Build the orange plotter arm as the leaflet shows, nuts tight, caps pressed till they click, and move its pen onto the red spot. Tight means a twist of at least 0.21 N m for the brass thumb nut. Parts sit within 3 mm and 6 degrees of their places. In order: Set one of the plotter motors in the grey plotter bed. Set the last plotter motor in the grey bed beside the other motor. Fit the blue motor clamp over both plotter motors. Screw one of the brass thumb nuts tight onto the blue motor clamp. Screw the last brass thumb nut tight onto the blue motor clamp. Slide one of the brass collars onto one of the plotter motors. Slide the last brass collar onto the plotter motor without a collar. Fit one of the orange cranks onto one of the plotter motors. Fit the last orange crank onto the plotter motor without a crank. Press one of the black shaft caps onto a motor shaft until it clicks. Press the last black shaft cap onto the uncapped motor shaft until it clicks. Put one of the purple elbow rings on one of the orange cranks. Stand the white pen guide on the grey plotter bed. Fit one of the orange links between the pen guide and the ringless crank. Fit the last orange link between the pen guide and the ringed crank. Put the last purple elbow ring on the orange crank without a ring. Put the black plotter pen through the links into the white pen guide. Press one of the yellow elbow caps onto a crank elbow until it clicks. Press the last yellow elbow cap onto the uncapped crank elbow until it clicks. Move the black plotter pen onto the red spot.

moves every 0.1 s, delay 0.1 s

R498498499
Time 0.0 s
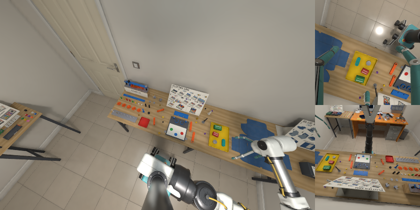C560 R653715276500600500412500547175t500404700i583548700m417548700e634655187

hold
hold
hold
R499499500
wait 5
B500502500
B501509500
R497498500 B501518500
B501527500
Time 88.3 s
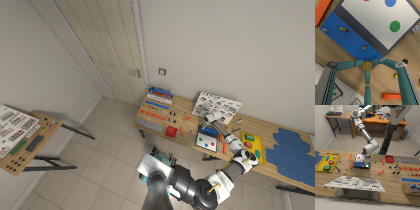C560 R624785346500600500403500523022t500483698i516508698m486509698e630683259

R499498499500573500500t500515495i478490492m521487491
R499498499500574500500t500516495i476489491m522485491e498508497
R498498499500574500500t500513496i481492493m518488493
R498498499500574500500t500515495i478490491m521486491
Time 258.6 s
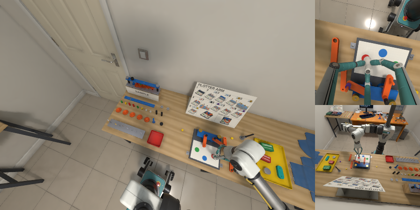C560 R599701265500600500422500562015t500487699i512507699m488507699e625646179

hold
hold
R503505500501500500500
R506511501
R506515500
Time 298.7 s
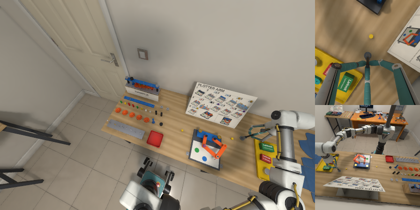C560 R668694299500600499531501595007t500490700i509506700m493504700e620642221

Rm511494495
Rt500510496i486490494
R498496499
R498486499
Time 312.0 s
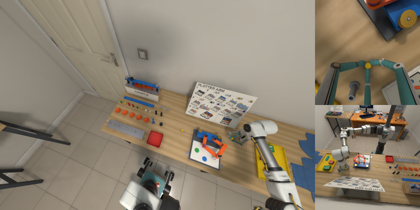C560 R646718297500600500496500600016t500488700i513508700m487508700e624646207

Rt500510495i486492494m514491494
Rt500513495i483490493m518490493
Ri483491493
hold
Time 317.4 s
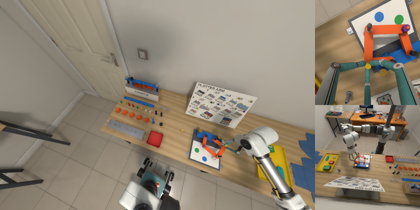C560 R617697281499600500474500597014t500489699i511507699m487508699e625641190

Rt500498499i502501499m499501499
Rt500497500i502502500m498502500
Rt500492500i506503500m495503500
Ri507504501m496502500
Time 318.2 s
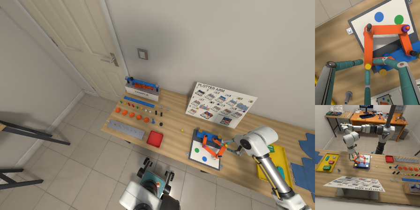C560 R617697280499600500474500597031t500480699i520512699m482511699e625641190

R468476515500498499500i498499500
R449485524500496500500
R435495531500494500500t500499500
R426504535500492500500e493490547
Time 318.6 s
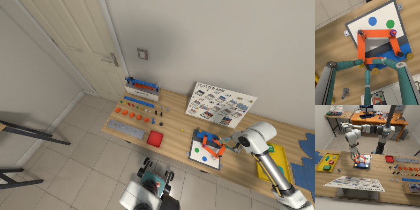C560 R609690285500600500472500596029t500480700i518511700m482511699e624636196

R422508536500491500500e490490552
R421510536500491500500e486490556
R421512536501491500500e483493558
R422514536501491501500e480497559
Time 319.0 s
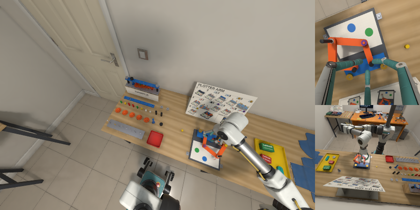C560 R582693298501600499463501593030t500479700i518511700m482511699e619632218

R424517535501491501500e476499560
R430522532501491501500e476503555
R441528527501491500500
R454531521500492500500
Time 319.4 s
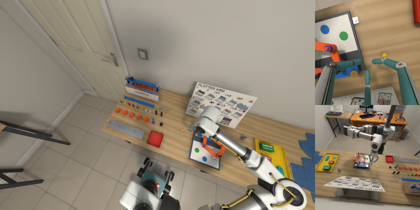C560 R559699309501600500453500588030t500479700i518511700m482511699e612631237

R468529514501494500500
R480522508501496501500
R490513503
R495505501
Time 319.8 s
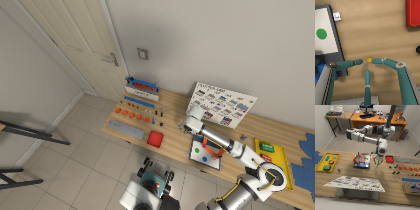C560 R549707313501600500448500585030t500479700i518511700m482511699e609634243

hold
hold
hold
R499509500499500499500
R499518501
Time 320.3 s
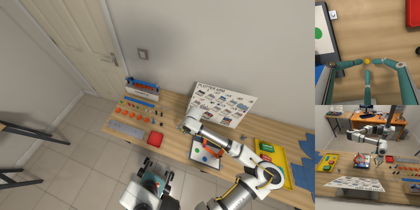C560 R548709313500600501447499585030t500479700i518511700m482511699e609635244

R499524501
R499523500
R499515499
hold
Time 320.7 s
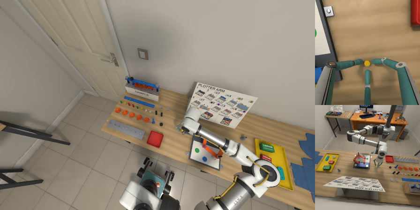C560 R548715314501600499447501585030t500479700i518511700m482511699e608639245

hold
hold
hold
Rt500506500i495497500m503498501
hold
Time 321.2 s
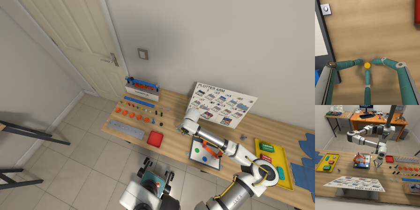C560 R548717314501600500447501585029t500479700i518511700m482511699e609640245

Rt500506500i495497500m504497500
Rt500506500i495497500m505497500
Rt500506500i495497500m505497500
Rt500501500i499499500m501499500
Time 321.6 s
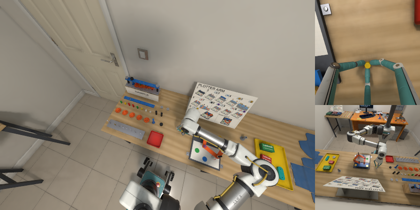C560 R548717314501600500447501585016t500487700i512507700m487508700e609640245

Rt500505498i493496497m507496497
Rt500510496i486492494m514492494
Rt500515494i482489492m518490492
hold
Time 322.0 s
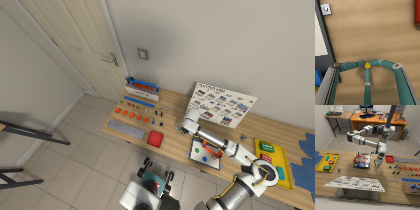C560 R548717314501600500447501585013t500488699i511507700m488507700e609640245

Rt500513495
Rm517489492
R499498499
R500488498e501494497
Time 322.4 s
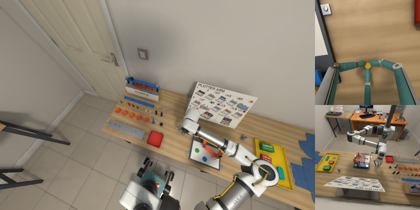C560 R548717314501600500447501585013t500489699i511507700m488507699e609640245

R503475496e502487493
R509460491e506479484
R516450484500499500500
R528448472
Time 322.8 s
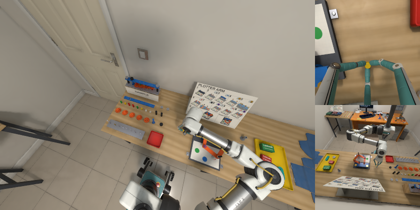C560 R550709312501600500447500585013t500489699i511507700m488507699e609636243

R539450462t500512496i482490492m517491493
R548459453
R552468449e526499434
R550477451e522502436
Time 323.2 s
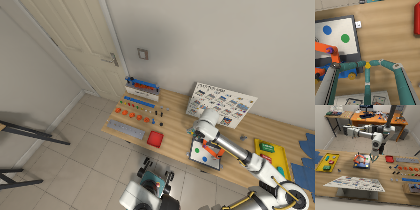C560 R563694300500600500447500585012t500489699i511507699m488507699e616631229

R545482456499500500500e517504442
R535486465e513505452
R526489474
R515493484
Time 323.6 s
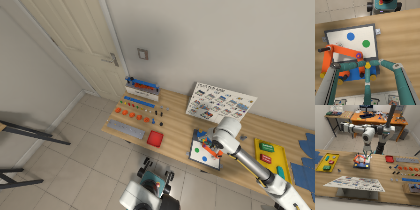C560 R578689287500600501447499584012t500489699i511507699m488507699e621631210

hold
hold
hold
hold
R500505494
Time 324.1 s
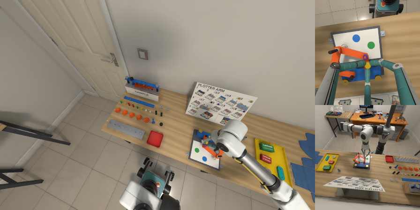C560 R580688284500600500446500584012t500489699i511507699m488507699e622632205

R501511488501500500500
R501516487
R500516490
R499511494
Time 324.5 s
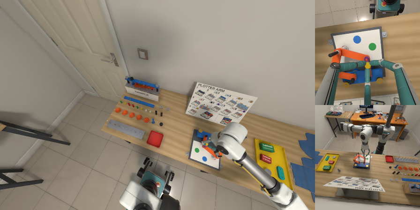C560 R581691282500600500446500584012t500489699i511507699m488507699e623634202

hold
hold
hold
R499499500
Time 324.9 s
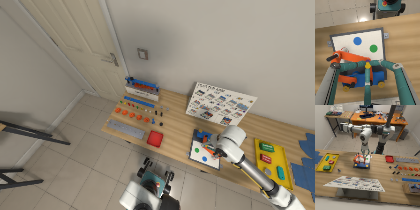C560 R581694280500600500446500584012t500489699i511507699m488507699e624635200

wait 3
R498501500
R498503500
R498505500
R499506500
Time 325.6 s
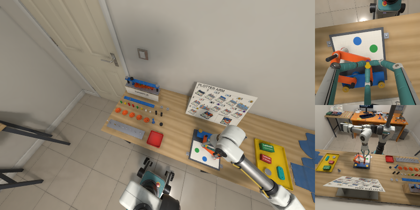C560 R581695280500600500446500584012t500489699i511507699m488507699e624636200

R499506499
R499505499
R499503499
hold
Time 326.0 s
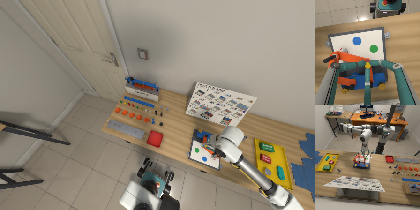C560 R581697280500600501446499584012t500489699i511507699m488507699e624637200

hold
hold
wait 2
Rt500509497i486492494m513493495
R499499500t500503499i495497498m505498498
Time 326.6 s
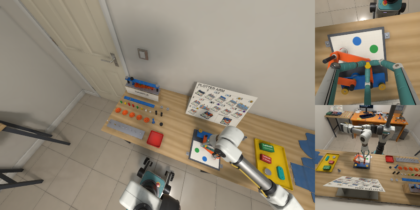C560 R581697280500600501446499584013t500488699i511507699m488507699e624637200

Rt500499500i501500500m499500500
Rt500499500i501501500m499501500
Rt500498500i501501500m498501500
Rt500498500i501501500m498501500
Rt500494500i505503500m495503500
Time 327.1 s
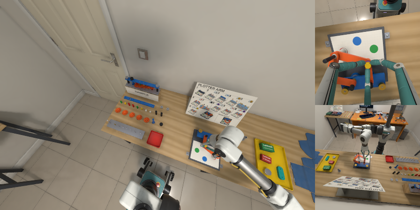C560 R581697280500600500446499584018t500486699i513508700m486508699e624637200

Rt500494500m496502500
Rt500495500
hold
R502493499t500494500i504502500m495502500
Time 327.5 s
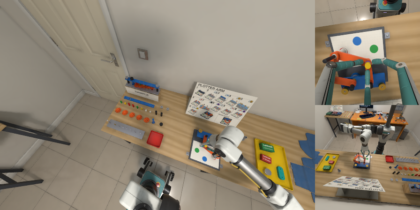C560 R581697280500600500446500584029t500480699i518511700m482510699e624637200

R507482497500501500500t500489500i509505500m491505500
R520471495500504500500t500486500i513507500m487507500
R537464491500507500500e500493478
R555463487500510500500t500495500
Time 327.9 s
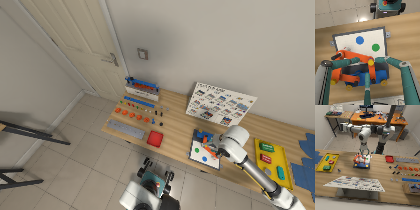C560 R585691279500600500448499586054t500466699i528516700m472516699e624636199

R570465484500512500500
R579469481500513500500
R583471480499514499500
R580473480499514499500e501502483
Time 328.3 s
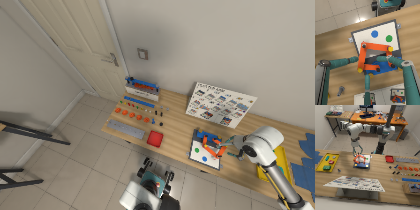C560 R608681275499600501460499592060t500464699i532518700m469518699e624636189

R574476482499514499500e499498490
R562480485499512499500
R548484488500510498500
R532488492500507498500
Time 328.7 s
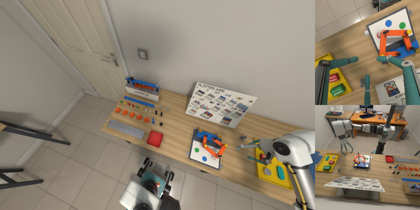C560 R633673269499600500475500597060t500464699i532518700m469518699e624636185

hold
R506496498
hold
hold
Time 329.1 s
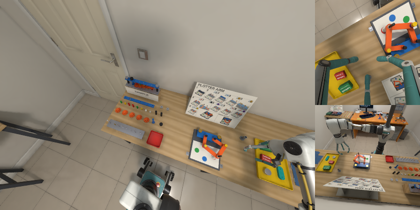C560 R638672268500600500479500598060t500464699i532518700m469518699e623636185

hold
R490492499
R481487498
R464491496
R449501494
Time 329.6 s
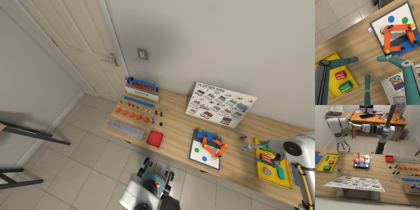C560 R635670268500600500479500598060t500464699i532518700m469518699e623635185

R437515493
R431525492
R433528493e499505489
R440527493e500504492
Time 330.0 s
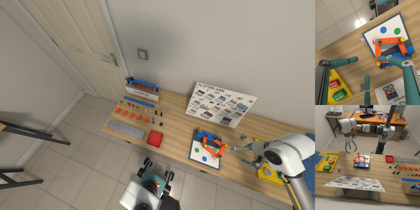C560 R615675266501600500479500598060t500464699i532518700m469518699e623636182

R452522494
R464517495
R477510497
hold
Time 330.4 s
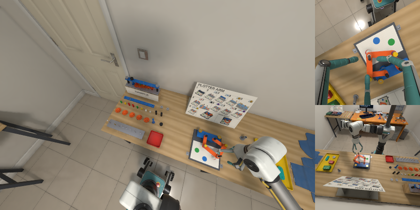C560 R601682264501600500479500598060t500464699i532518700m469518699e624637180

hold
hold
hold
R498505500t500502500i497499499m502499500
R498511500t500508500i492496499m507496500
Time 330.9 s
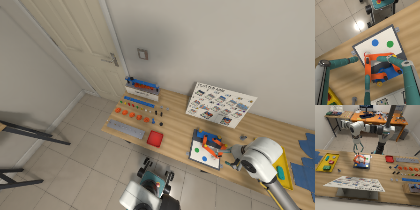C560 R599683264500600500479500598060t500464699i532518700m469518699e624637180

R498518500t500511500i490494500m510495500
R499521500t500511500i491494500m510495500
R498519500t500511500i491494500m510495500
R499515500500500501500t500503499i496498499m504497499
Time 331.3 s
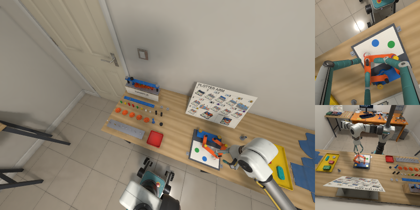C560 R599688264500600500479500598038t500475699i522512699m478513699e624639180

R499509500t500501500i499500500m500499500
Rm499500500
Rt500506499i494496499m507496499
Rt500501501i499500501m501500501
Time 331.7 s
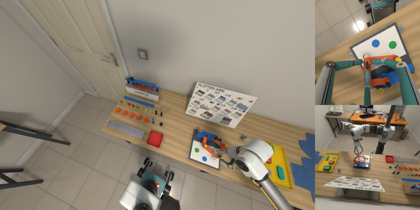C560 R599692264499600500479500598030t500479699i518510699m481510699e624641179

Rt500501500i498499500m502499500
Rt500506499i493496498m507496498
Rt500505500i496498500m504498500
hold
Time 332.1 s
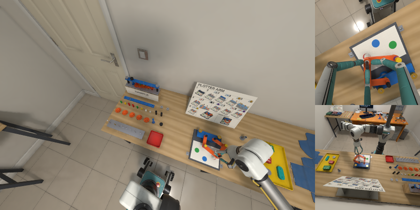C560 R599692264499600500479500598020t500483699i514508699m486508699e624641179

Rt500502501i499499502m501500502
Rt500504501i497498501m503498501
Rt500505500i496498500m504498500
Rt500505500i495497500m505497500
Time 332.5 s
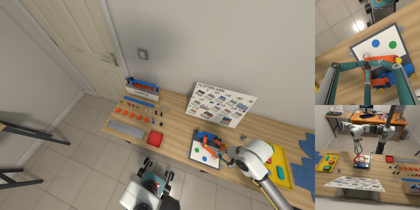C560 R599692264499600500479500598008t500490700i509505700m491506700e624641179

Rt500501500i495497500m501499500
Rt500505498i494496497m507496497
Rt500511496i488493494m513492494
Rm514492494
Rt500510496m513492494
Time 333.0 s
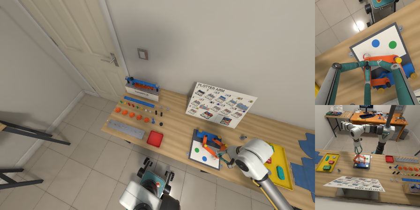C560 R599692264499600500479500598006t500491700i507504699m492505700e624641179

hold
hold
hold
R500499500
R501499500
